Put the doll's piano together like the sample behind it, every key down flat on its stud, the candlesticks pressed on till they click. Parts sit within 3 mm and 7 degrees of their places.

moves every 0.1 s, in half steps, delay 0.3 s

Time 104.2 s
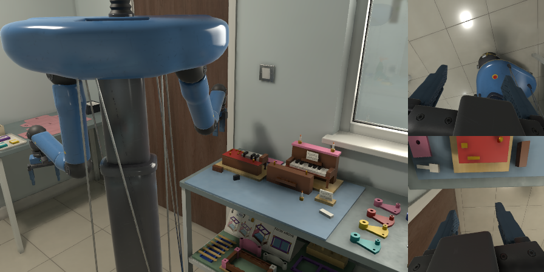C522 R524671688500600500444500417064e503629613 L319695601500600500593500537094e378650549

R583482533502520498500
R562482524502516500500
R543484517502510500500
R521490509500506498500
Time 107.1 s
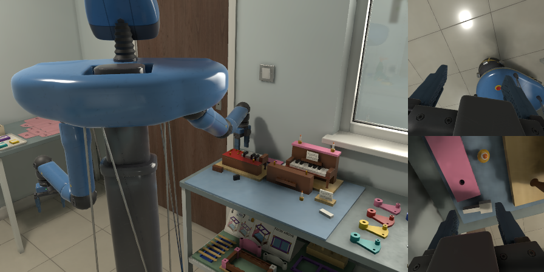C522 R552703699501600500426500432064e518646626 L319732601500600500593500537094e378688549

hold
hold
R500506498
R500512498
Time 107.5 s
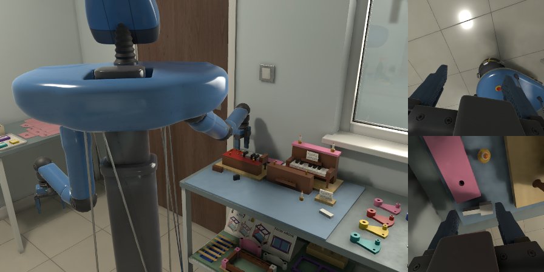C522 R552702699501600500426500432064e518646627 L319732601500600500593500537094e378688549

R498518498
R498522500
R500520500
R500512500
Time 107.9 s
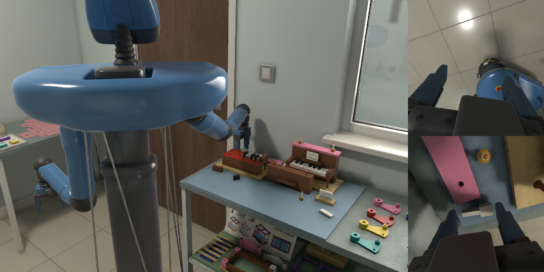C522 R552704699500600500426500432064e518646626 L319732601500600500593500537094e378688549

R500506500
hold
hold
R500498500500500500484
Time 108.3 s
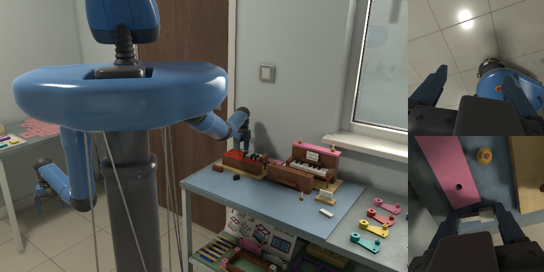C522 R552708699500600500426500432064e518646626 L319732601500600500593500537094e378688549

R500500500
hold
hold
hold
hold
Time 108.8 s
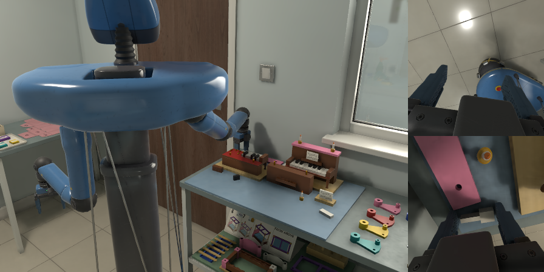C522 R552708699500600500426500432056e518646626 L319732601500600500593500537094e378688549

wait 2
R500496500 L500496500
R500488500e500490498 L500488500e500488500
R500474500e500476498 L500476500e500472500
R500462498e500464498 L500462500e500462500
R500452498e500462498 L500452498e498460500
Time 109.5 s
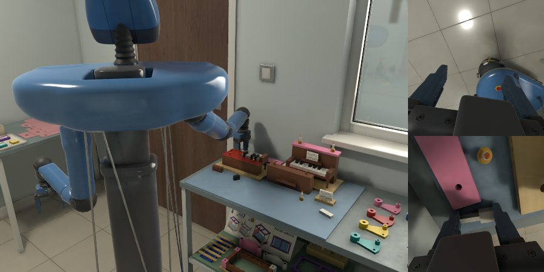C522 R552707699501600500426500432055e518645626 L319731601500600500593500537094e378687549

R500450500e500462498 L500450500e498460502
R500456500e500462500 L500456500e498460500
R500460500e500460500 L500460500e500460500
R500460500e500460500 L500460500e500460500
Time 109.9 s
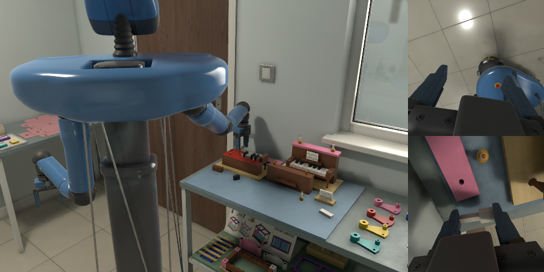C522 R552697699501600500426500432055e518637626 L319721601500600500593500537094e378678549

R500462500e500460500 L500464500e500460500
R500462500e500462498 L500464500e500460500
R500460500e500462498 L500460500e500460500
R500462500e500462498 L500460500e500460500
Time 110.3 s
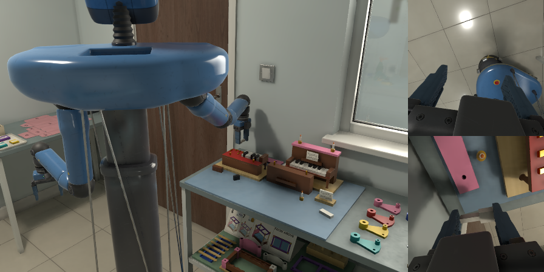C522 R552688699500600500426500432055e518628626 L319711601500600500593500537094e378670549

R500460500e500462500 L500460500e500460500
R500460500e500462500 L500462498e500460500
R500462500e500462500 L500464498e500460500
R500464498e500462498 L500464500e500460500
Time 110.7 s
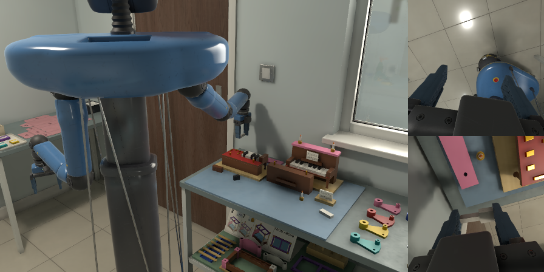C522 R552680699501600500426500432055e518619626 L319704601500600500593500537094e378661549

R500466500e500460498 L500466500e500460500
R500478500e500464500 L500476500e502466498
R500490500e500482500 Le502482498
hold
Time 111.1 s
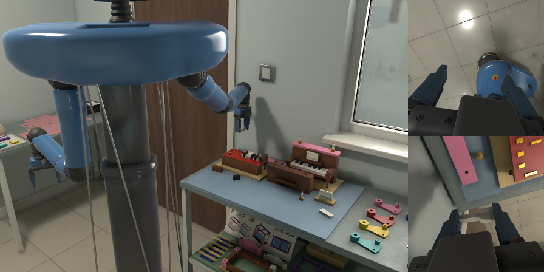C522 R552672699501600500426500432055e518611626 L319696601500600500593500537094e378652549

hold
hold
hold
R499498496500492500500
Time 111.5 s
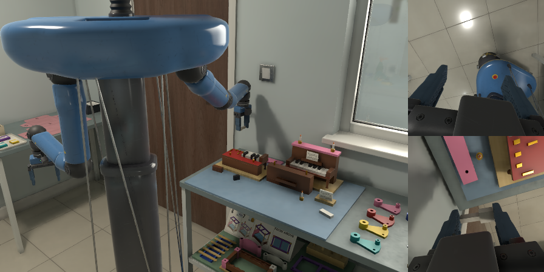C522 R552671699501600500426500432055e518608626 L319695601500600500593500537094e378650549

R499498492500482500500
R498500486500466500500
R497500480500452500500
R497500474500434500500
R496498468500420502500
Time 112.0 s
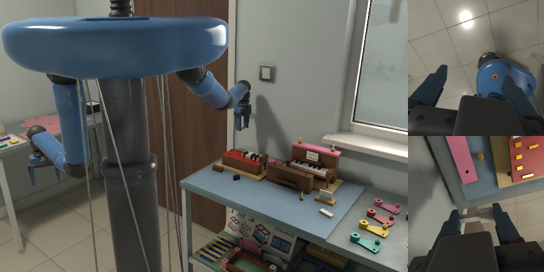C522 R551671697501600500437500422055e518611625 L319695601500600500593500537094e378650549

R495500464500412502500
R495500464500408500500
R495504464500408498500
R495506464498408500500
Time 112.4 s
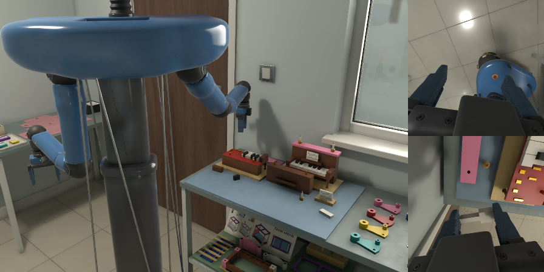C522 R551671692500600501481501402055e516619619 L319695601500600500593500537094e378650549

R495512464498406500500
R496516466500406500500
R495518464500408500500
R495518464500408500500
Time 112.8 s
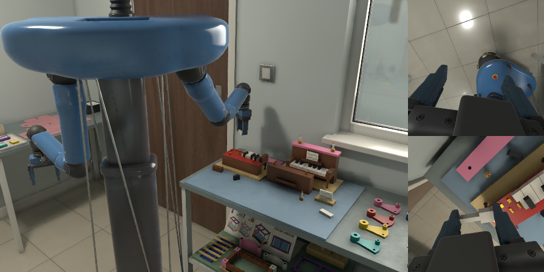C522 R549672683500600500557500418055e514626612 L319695601500600500593500537094e378650549

R495518464500406500500
R495518464500406500500
R495520464500406500500
R495520464498408498500
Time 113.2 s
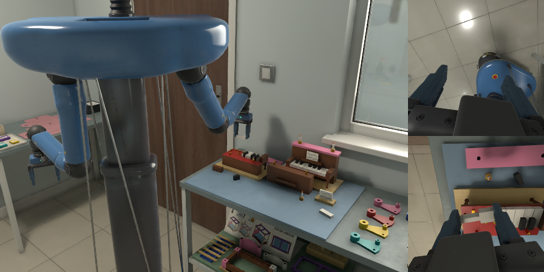C522 R548676676500600501594501466055e512632605 L319695601500600500593500537094e378650549

R496518466498412498500
R494518469500418500500
R494520473500432500500
R497520480500448500500
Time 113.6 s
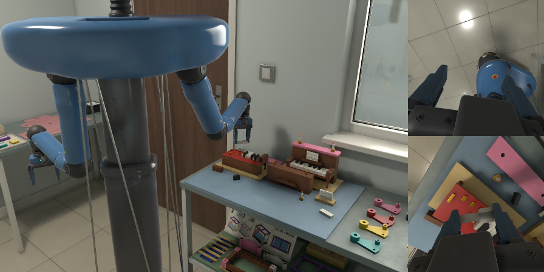C522 R547680669500600500594500534055e510637599 L319695601500600500593500537094e378650549

R500516488500468500500
R499514494500482500500
R500508498
R500504500
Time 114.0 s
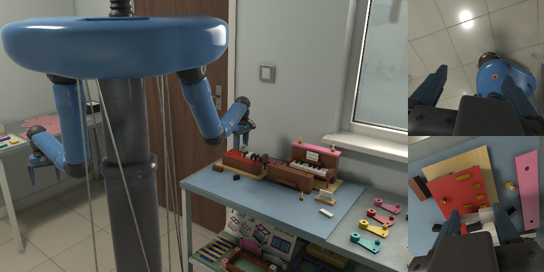C522 R546685663500600500568500573055e508639594 L319695601500600500593500537094e378650549

R500502500
hold
hold
hold
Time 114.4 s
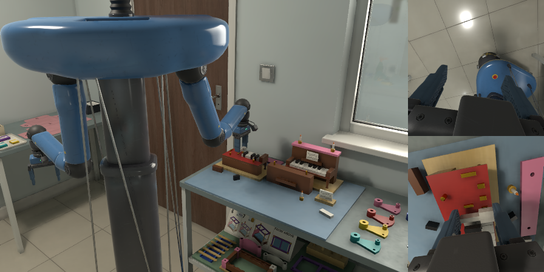C522 R546686663500600500564500576055e508640594 L319695601500600500593500537094e378650549

hold
R498502500
R498504500
R498508498
R500512498
R502514498
R502514500
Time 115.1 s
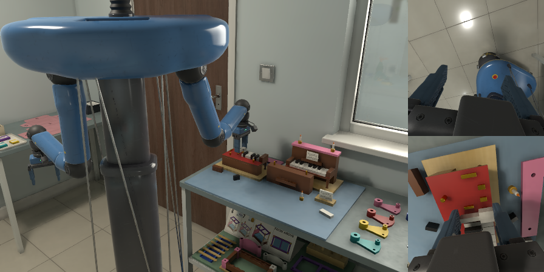C522 R546688663500600500565500576055e507640594 L319695601500600500593500537094e378650549

R500510500
R500508500
hold
hold
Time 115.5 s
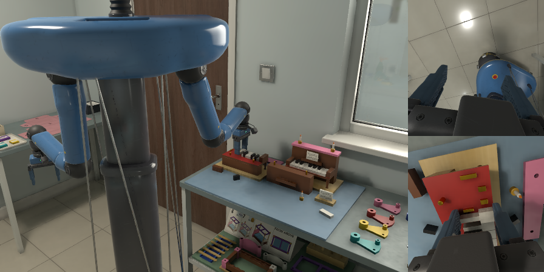C522 R546690663500600500565500576055e507640593 L319695601500600500593500537094e378650549

R500500498500500500510
R500500498500500500507
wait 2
R500498500
R500482500
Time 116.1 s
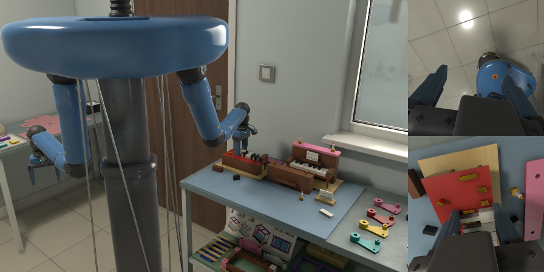C522 R546691663500600500565500576057e507640593 L319695601500600500593500537094e378650549

R502466502
R508460501500508500500
R520462501500518500500
R541476505500538500500
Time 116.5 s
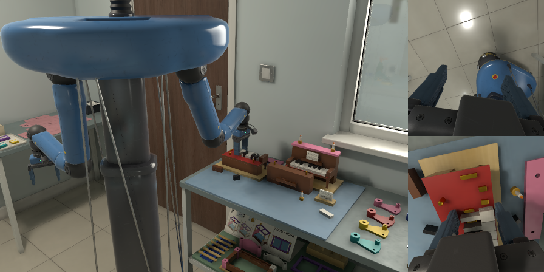C522 R546688663500600500565500576062e507640594 L319695601500600500593500537094e378650549

R561492506500560500460
R581500505500578500460
R592502506500588500460
R583512505500582500500
